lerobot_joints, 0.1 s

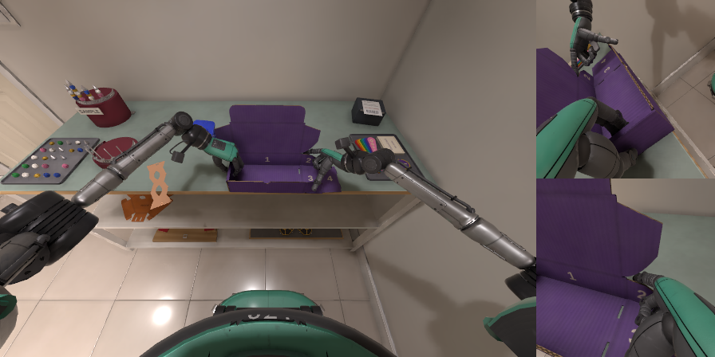R joints 31 50 -40 101 63 -42 42, 526 -140 827, -6 61 -79, 100 2 -6, 96, tips 12 -29 115, 24 130 111, 6 43 75, -10 40 66, -22 40 58. L joints 54 34 -50 72 92 -75 -74, 534 130 813, 2 -7 -100, 6 100 -7, 6, tips 16 -37 123, 23 -58 124, 7 -57 124, -10 -44 55, -22 -41 51. Torso joints 257. Base. Head 0 46. Camera 127 0 1302, 61 0 -79, 0 -100 0
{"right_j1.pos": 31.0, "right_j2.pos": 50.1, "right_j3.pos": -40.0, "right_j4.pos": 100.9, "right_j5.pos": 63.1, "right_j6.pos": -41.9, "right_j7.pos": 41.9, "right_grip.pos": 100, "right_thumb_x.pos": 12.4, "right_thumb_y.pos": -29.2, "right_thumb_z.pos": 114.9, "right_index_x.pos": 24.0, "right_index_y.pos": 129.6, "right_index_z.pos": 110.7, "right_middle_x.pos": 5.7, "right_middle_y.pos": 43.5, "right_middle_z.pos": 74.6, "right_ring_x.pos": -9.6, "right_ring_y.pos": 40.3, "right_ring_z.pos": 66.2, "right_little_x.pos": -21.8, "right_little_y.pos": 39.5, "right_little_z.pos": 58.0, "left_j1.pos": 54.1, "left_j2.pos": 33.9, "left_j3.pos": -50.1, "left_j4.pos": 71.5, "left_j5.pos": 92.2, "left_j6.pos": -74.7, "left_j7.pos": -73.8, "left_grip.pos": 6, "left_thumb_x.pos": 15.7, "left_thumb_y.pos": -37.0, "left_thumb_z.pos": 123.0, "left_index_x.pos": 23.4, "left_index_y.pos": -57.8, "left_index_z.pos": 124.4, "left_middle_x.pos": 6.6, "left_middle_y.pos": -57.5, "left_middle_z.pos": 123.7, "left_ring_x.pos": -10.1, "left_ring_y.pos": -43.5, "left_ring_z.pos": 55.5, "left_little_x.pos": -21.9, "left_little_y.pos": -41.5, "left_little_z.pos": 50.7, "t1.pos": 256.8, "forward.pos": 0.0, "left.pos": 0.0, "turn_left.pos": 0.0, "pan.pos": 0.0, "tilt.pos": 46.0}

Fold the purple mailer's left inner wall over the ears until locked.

{"right_j1.pos": 30.7, "right_j2.pos": 50.2, "right_j3.pos": -39.8, "right_j4.pos": 101.4, "right_j5.pos": 62.2, "right_j6.pos": -41.8, "right_j7.pos": 43.0, "right_grip.pos": 100, "right_thumb_x.pos": 12.2, "right_thumb_y.pos": -30.7, "right_thumb_z.pos": 114.1, "right_index_x.pos": 23.9, "right_index_y.pos": 128.9, "right_index_z.pos": 111.4, "right_middle_x.pos": 5.5, "right_middle_y.pos": 43.8, "right_middle_z.pos": 75.4, "right_ring_x.pos": -9.7, "right_ring_y.pos": 40.6, "right_ring_z.pos": 65.5, "right_little_x.pos": -21.4, "right_little_y.pos": 39.4, "right_little_z.pos": 58.5, "left_j1.pos": 54.5, "left_j2.pos": 33.3, "left_j3.pos": -50.2, "left_j4.pos": 70.3, "left_j5.pos": 92.5, "left_j6.pos": -75.4, "left_j7.pos": -74.4, "left_grip.pos": 0, "left_thumb_x.pos": 16.5, "left_thumb_y.pos": -45.8, "left_thumb_z.pos": 120.3, "left_index_x.pos": 22.3, "left_index_y.pos": -54.8, "left_index_z.pos": 123.1, "left_middle_x.pos": 6.1, "left_middle_y.pos": -55.4, "left_middle_z.pos": 122.2, "left_ring_x.pos": -10.2, "left_ring_y.pos": -43.5, "left_ring_z.pos": 55.5, "left_little_x.pos": -21.4, "left_little_y.pos": -41.5, "left_little_z.pos": 50.7, "t1.pos": 256.8, "forward.pos": -0.1, "left.pos": -0.1, "turn_left.pos": 0.0, "pan.pos": 0.1, "tilt.pos": 45.9}
